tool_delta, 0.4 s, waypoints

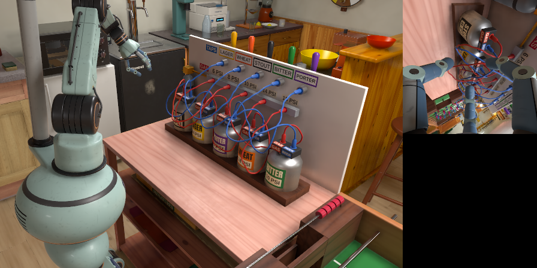R -246 489 1533, 59 80 6, 79 -59 16, 59, tips 0 -38 147, 32 19 147, -33 19 147. Base. Camera 844, 1 47 88, 100 -3 0

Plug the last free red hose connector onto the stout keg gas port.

done
